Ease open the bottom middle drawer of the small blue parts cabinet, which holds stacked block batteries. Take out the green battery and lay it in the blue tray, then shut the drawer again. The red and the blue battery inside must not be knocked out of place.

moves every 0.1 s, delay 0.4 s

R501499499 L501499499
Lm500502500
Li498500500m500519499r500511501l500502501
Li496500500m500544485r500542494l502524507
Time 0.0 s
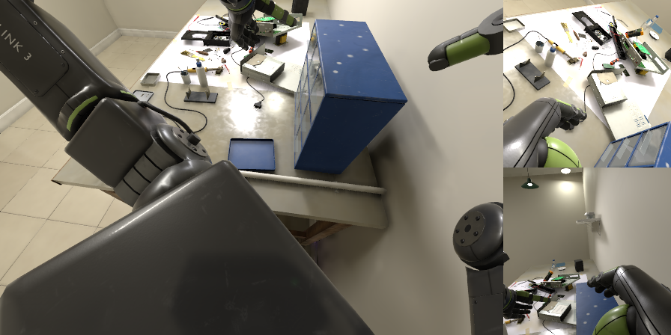C558 R544508293451558565552459575096t515488623i521606624m504606625r487607622l472604602e586558257 L513539372574554540563463432096t515512623i521394624m504394625r487393622l472396602e420509323

Li495500500m502554462r502563467l506554496
Lm502540457r503550448l507560468
Li498500500m502516470l505537455
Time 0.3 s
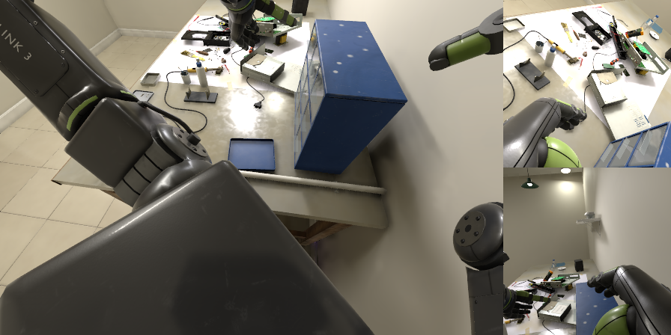C558 R544508293451558565552459575096t515488623i521606624m504606625r487607622l472604602e586558257 L513540372574554540563462432096t515512623i521394624m504400625r487396622l472396603e420509323

Ll501510466
Lm500501494l500500486
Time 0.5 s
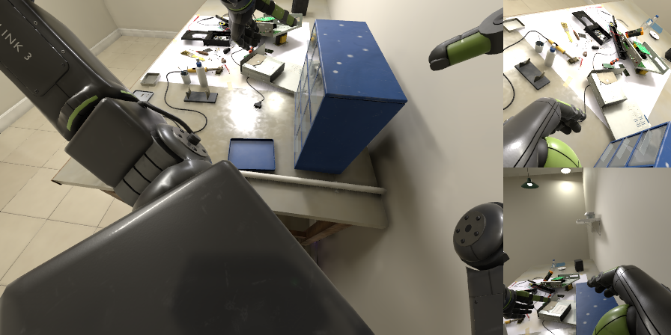C558 R544508293451558565552459575096t515488623i521606624m504606625r487607622l472604602e586558257 L513540372574554540563462432085t515512623i518395624m504429617r487424619l473412608e420509323

Lt500499500i500501500m500500496r500499495l500499494
L500500500499499499500t500496501i500504501m500500497
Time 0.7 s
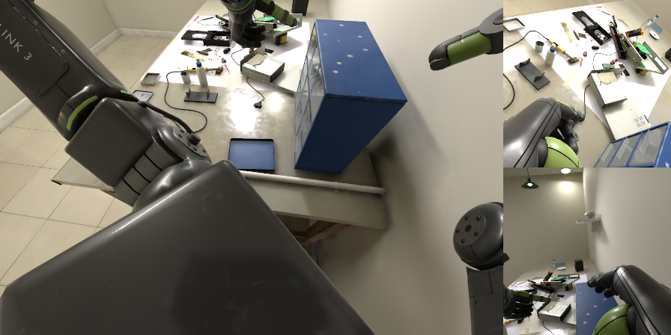C558 R544508293451558565552459575096t515488623i521606624m504606625r487607622l472604602e586558257 L513540372574554540563462432072t515512623i516396624m506455585r490460580l478459585e420509323

L499502501496497498500t500484504i500516504m500501497r500500496l501500497
L498505504492493497500t500498501i500501501m500500499r500500499l500500499
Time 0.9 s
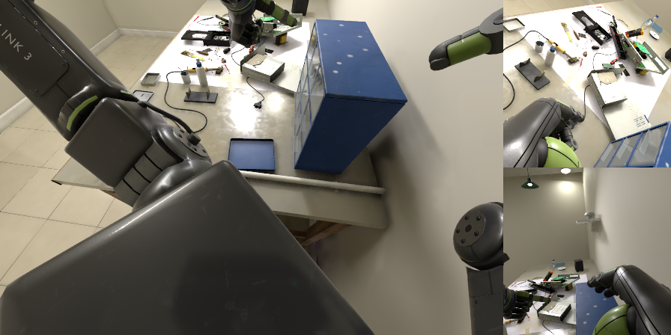C558 R544508293451558565552459575096t515488623i521606624m504606625r487607622l472604602e586558257 L513540372574554540563462432072t515512623i515395624m506456578r490461570l478462563e420509323

L497508507488490495500
L495512510484487493500
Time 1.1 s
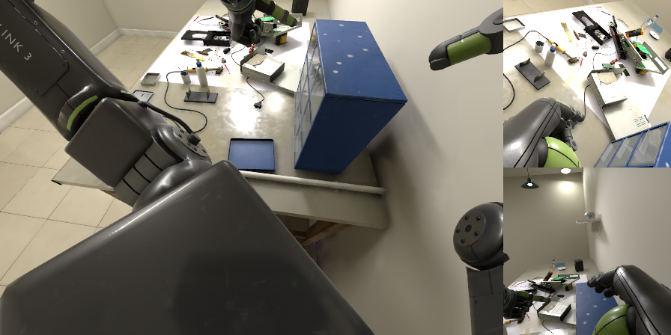C558 R544508293451558565552459575096t515488623i521606624m504606625r487607622l472604602e586558257 L513540372574553540564462433069t515511623i515397624m506456575r490460567l479461560e420510324

L494516512480483492500t500503499
L494517513478481491500
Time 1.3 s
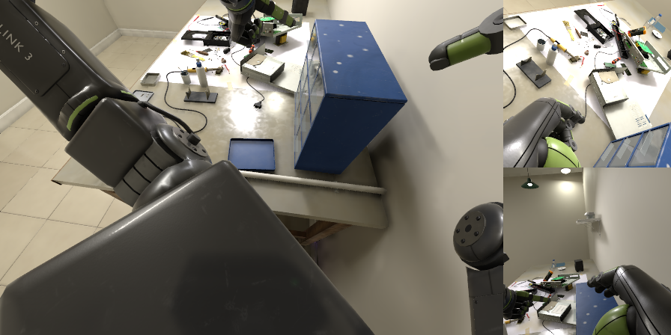C558 R544508293451558565552459575096t515488623i521606624m504606625r487607622l472604602e586558257 L513541373574554540566457438057t515503626i515404627m506457574r490461566l479461559e421509324

L494518513476480490500
L494518511476480490500
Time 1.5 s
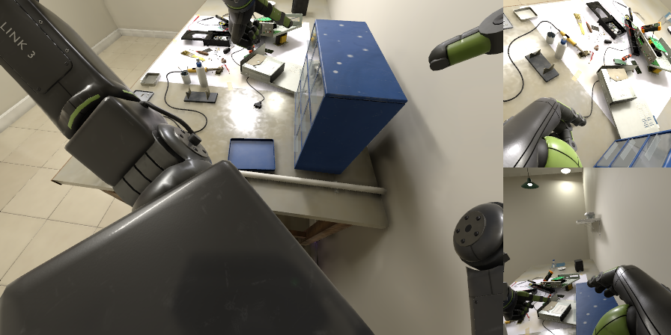C558 R544508293451558565552459575096t515488623i521606624m504606625r487607622l472604602e586558257 L512543375573555541567449446064t515507625i515400626m506456574r490460566l478461559e422510326

L495518509476480491500
L496518507476480492500
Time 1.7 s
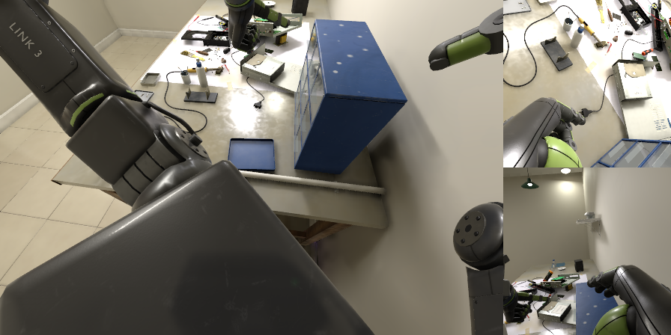C558 R544508293451558565552459575096t515488623i521606624m504606625r487607622l472604602e586558257 L510548378571557542570435469065t515508624i515400626m506456574r490460566l478461559e424511328

L497518506476479493500
L498518505476479493500
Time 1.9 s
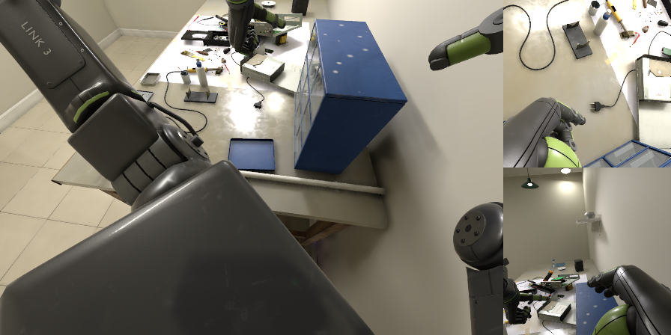C558 R544508293451558565552459575096t515488623i521606624m504606625r487607622l472604602e586558257 L509551380570558541568428487066t515509624i515400626m506456574r490460566l478461559e425513331

L499517503476480493500
L499516502476480493500
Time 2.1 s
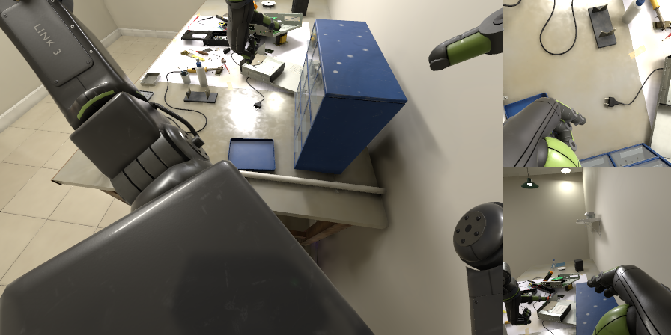C558 R544508293451558565552459575096t515488623i521606624m504606625r487607622l472604602e586558257 L508556383567562540562423516066t515509624i515400626m506456574r490460566l478461559e426515334

L500516501476480494500
L502515501475480494500
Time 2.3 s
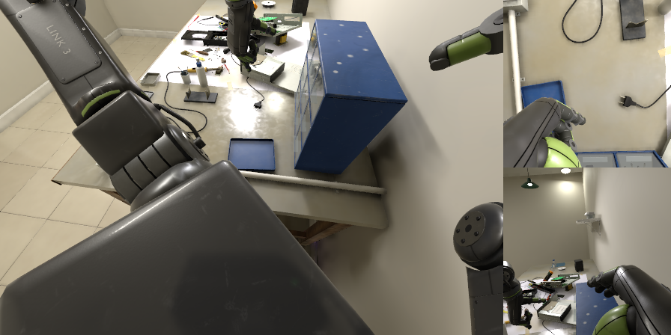C558 R544508293451558565552459575096t515488623i521606624m504606625r487607622l472604602e586558257 L507559384565565540556424534066t515509624i515400626m506456574r490460566l478461559e428517336

L503514500475480494500
L503514500475480494500
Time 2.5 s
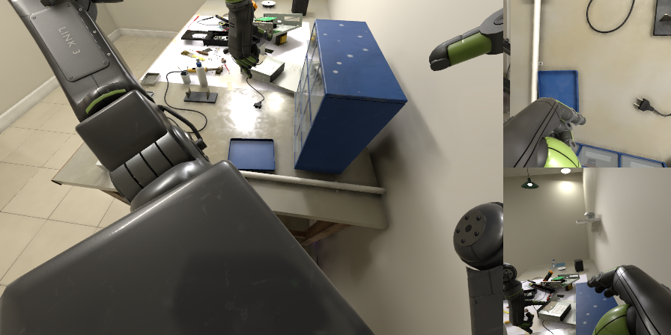C558 R544508293451558565552459575096t515488623i521606624m504606625r487607622l472604602e586558257 L507564384562569536542431559066t515509624i515400626m506456574r490460566l478461559e429519339

L504513500475481494500
L504513500474481495500
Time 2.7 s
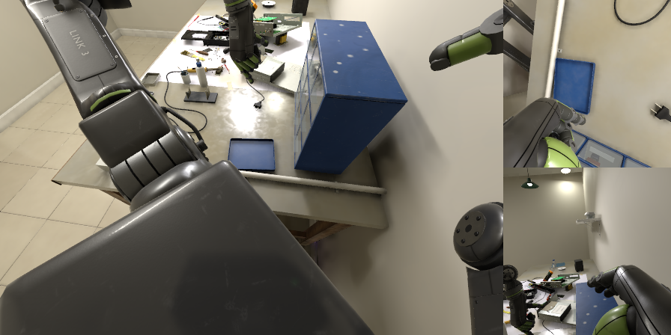C558 R544508293451558565552459575096t515488623i521606624m504606625r487607622l472604602e586558257 L507567385561572533533439573066t515509624i515400626m506456574r490460566l478461559e431522341

L505512500474481495500
L505512501474481494500
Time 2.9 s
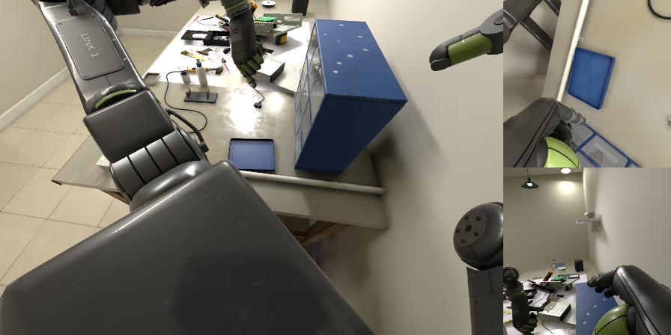C558 R544508293451558565552459575096t515488623i521606624m504606625r487607622l472604602e586558257 L508570385560575528518454587066t515509624i515400626m506456574r490460566l478461559e432525343

L505512502474482494500
L505513502474482494500
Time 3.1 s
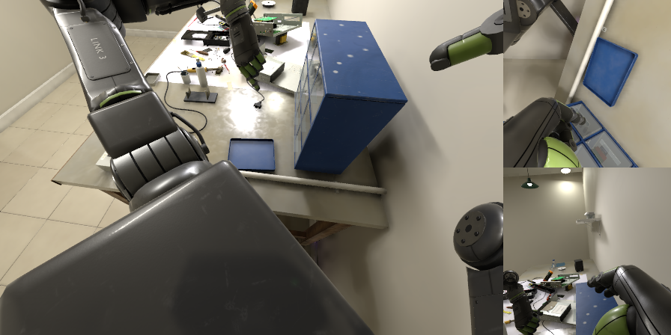C558 R544508293451558565552459575096t515488623i521606624m504606625r487607622l472604602e586558257 L509574385560577521504471596066t515509624i515400626m506456574r490460566l478461559e434528345

L505512502474482493500
L504513502474482493500
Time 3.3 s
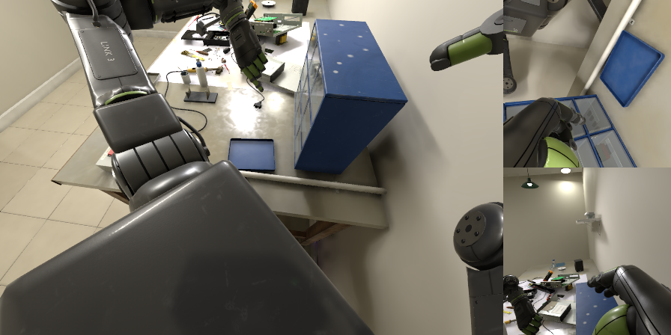C558 R544508293451558565552459575096t515488623i521606624m504606625r487607622l472604602e586558257 L510577385560579513485495599066t515509624i515400626m506456574r490460566l478461559e435531347

L503514503474482493500
L503514504474482493500
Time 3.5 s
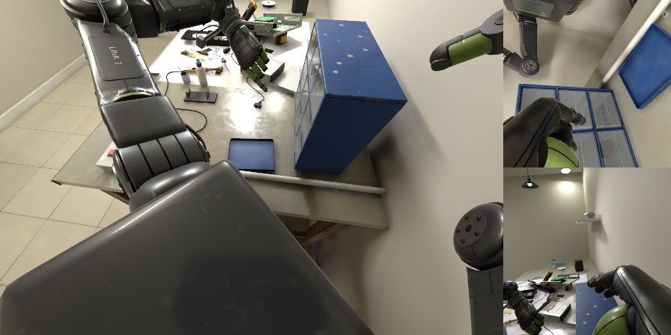C558 R544508293451558565552459575096t515488623i521606624m504606625r487607622l472604602e586558257 L511579386562578507476511596066t515509624i515400626m506456574r490460566l478461559e436534348

L503515504475482492500
L502516503475481493500
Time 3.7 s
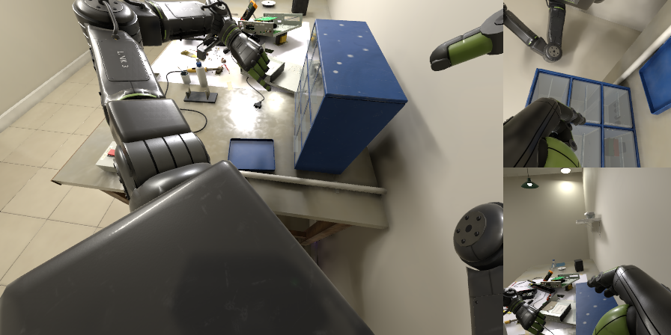C558 R544508293451558565552459575096t515488623i521606624m504606625r487607622l472604602e586558256 L512582386566575500465531588066t515509624i515400626m506456574r490460566l478461559e436538349

L502516502475480493500
L503515501475479494500
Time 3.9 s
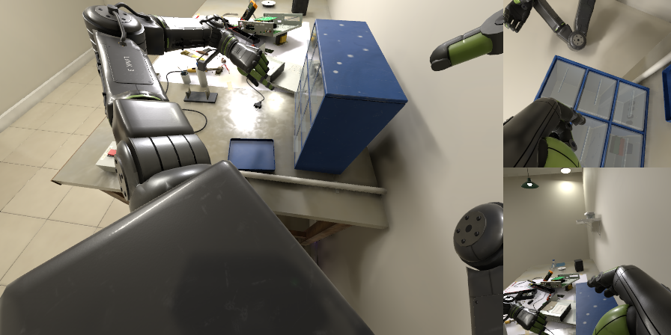C558 R544508293451558565552459575096t515488623i521606624m504606625r487607622l472604602e586558256 L513585387570571494456549575066t515509624i515400626m506456574r490460566l478461559e436541350

L505515499476479496500
L507514498476479499500
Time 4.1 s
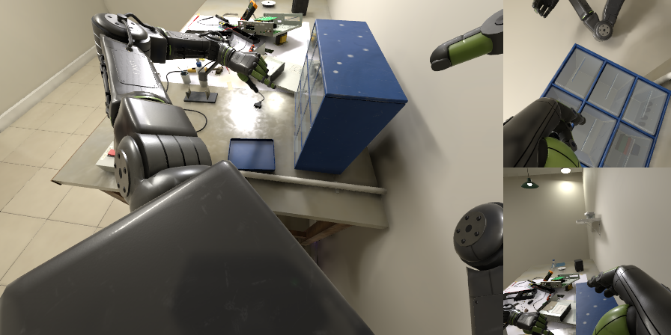C558 R544508293451558565552459575096t515488623i521606624m504606625r487607622l472604602e586558256 L514589388575566491450565558066t515509624i515400626m506456574r490460566l478461559e435545349

L510512497476478500500
L512510497476478502500
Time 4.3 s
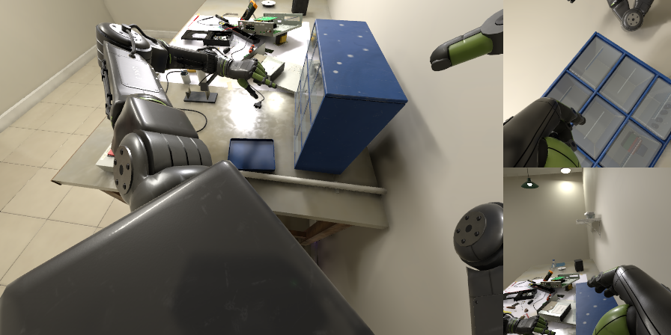C558 R544508293451558565552459575096t515488623i521606624m504606625r487607622l472604602e586558256 L514593389579560490447576537066t515509624i515400626m506456574r490460566l478461559e433549348

L514509496476479505500
L516508495476480506500
